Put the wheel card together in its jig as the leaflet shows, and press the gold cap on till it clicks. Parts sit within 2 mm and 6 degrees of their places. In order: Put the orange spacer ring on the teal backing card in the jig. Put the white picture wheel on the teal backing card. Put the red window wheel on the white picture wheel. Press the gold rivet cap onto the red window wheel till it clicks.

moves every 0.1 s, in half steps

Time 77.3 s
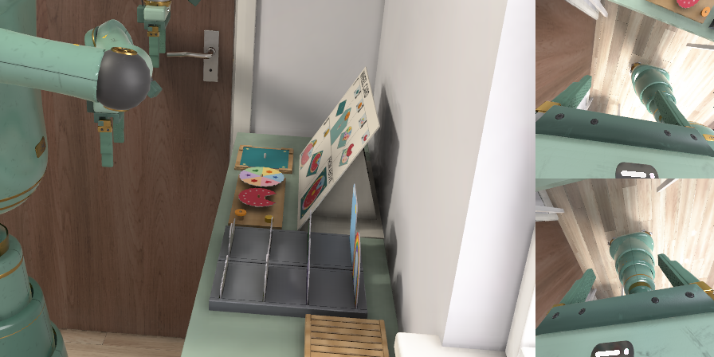C525 R431653592500600500498500400110e447592522 L441633683500600499499499400110e383587726

hold
B501500500
B504499500
R500500500 L500500500 B509498500
B513498500
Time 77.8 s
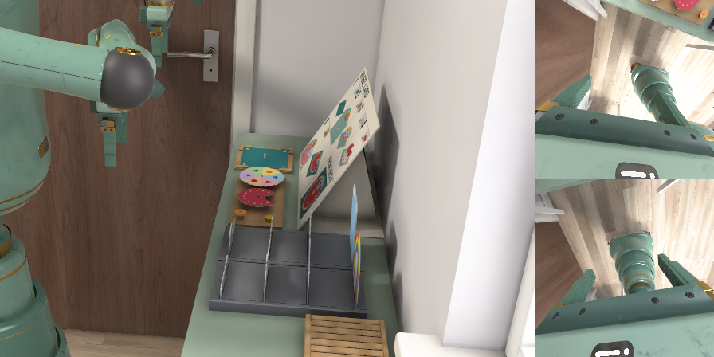C525 R433653592500600500498500400110e448592522 L444632682500600499499499400110e385587726

B517498500
B520497500
B523496500
B526496500
B528495500
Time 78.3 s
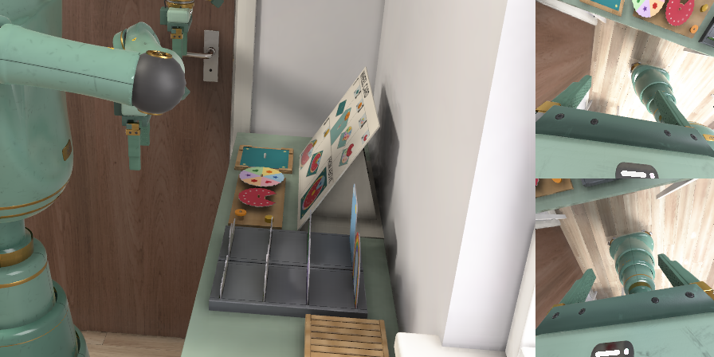C525 R446653590500600500498500400110e460592520 L456633680500600499499499400110e397587724

B529495500
B529495500
B529496500
B528496500
B526496500
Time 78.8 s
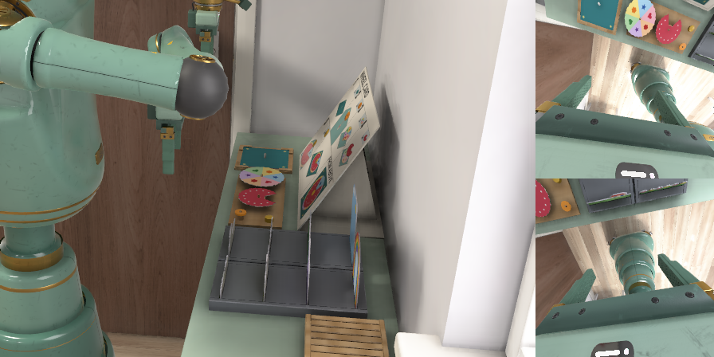C525 R462653587500600500498500400110e476592517 L472633678500600499499499400110e413587721

B524496500
B522496500
B518497500
B514498500
B510498500
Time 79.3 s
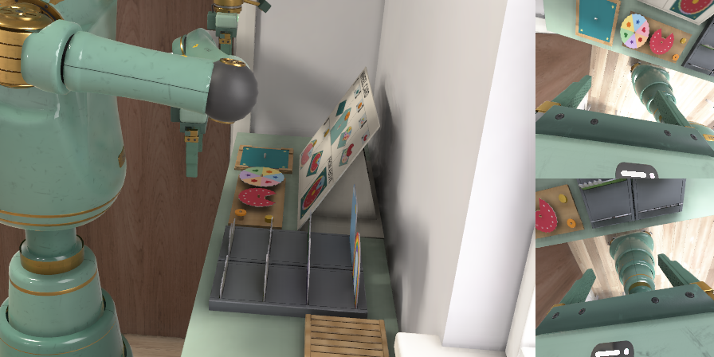C525 R472653585500600500498500400110e487592515 L482633676500600499499499400110e423587719

B506499500
hold
hold
hold
hold
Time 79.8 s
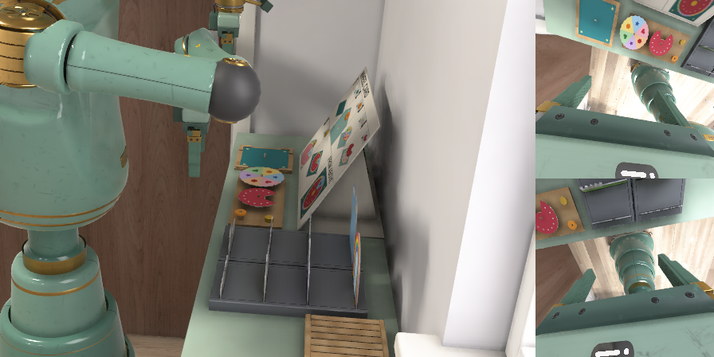C525 R472653585500600500498500400110e488592515 L483633676500600499499499400110e425587719

hold
L502510487500500500496
L506524473500500500487
L509542457500502500500
L512554441500502500490
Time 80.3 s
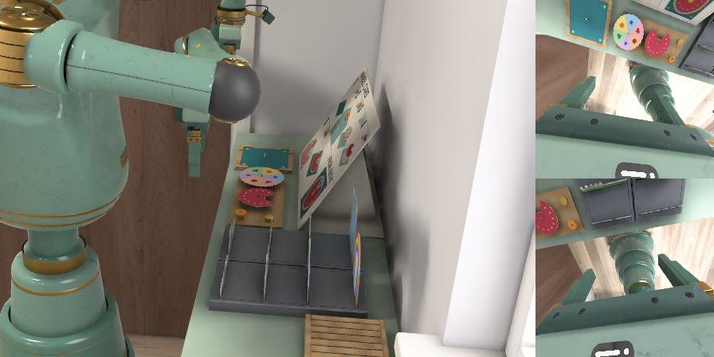C525 R472653585500600500498500400110e488592515 L484640669500600499498499400087e429594717

L514562431500502500500
L515566427501502499491
L517568426501502499500
L515568424500502500490
L515568427500502500500e537574445
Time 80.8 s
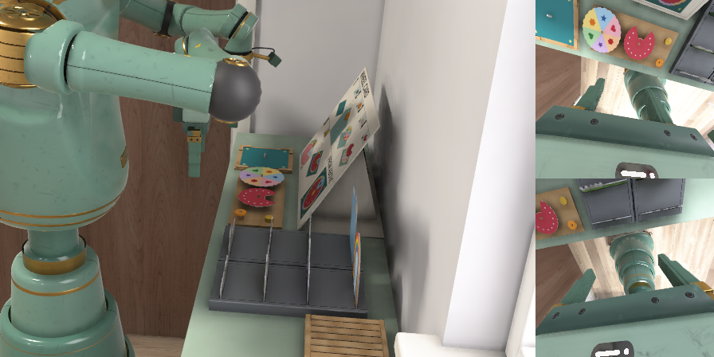C525 R473653585500600500498500400110e488592515 L488658649499600500497500400068e443613706

L515568427499504499490
L514568426
L512568427500502497486
L512570430501502499500
L513574434500502500500e506560432
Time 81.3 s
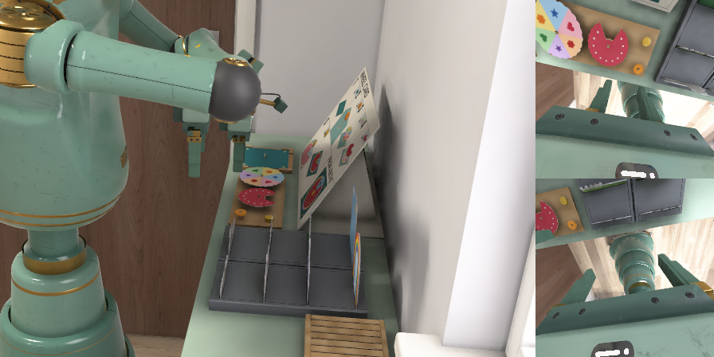C525 R473653585500600500498500400110e488592515 L492677629499600500494500400044e450631689

L511578450e491558439
L506578465
L501564483
L500546494
L500522500
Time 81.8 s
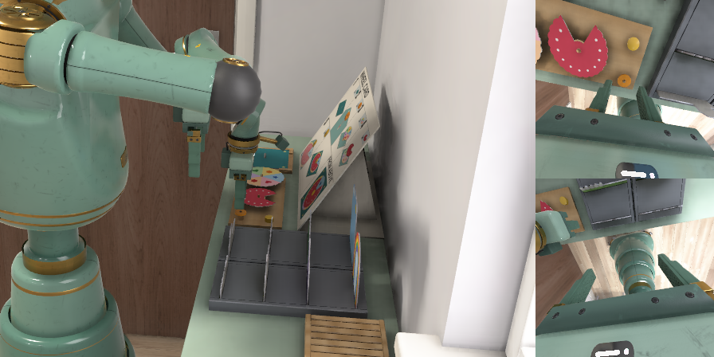C525 R472653585500600500498500400110e488592515 L494694622500600500494500400044e448641678

L499506501
hold
L500500500500502500500
hold
L500498500
hold
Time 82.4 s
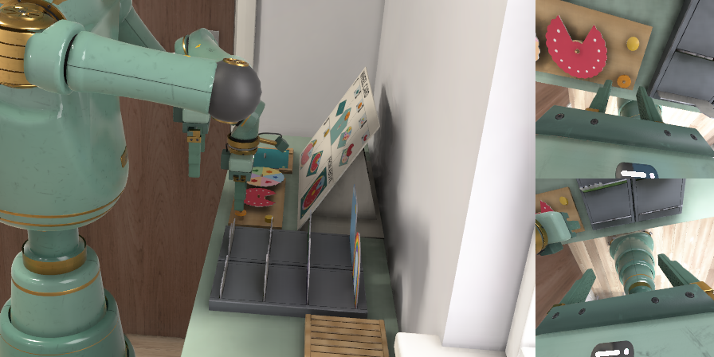C525 R473653585500600500498500400110e488592515 L494694622500600500493500400044e447642677

hold
L503512503500500500494
L504524504
L503526503
L500522500
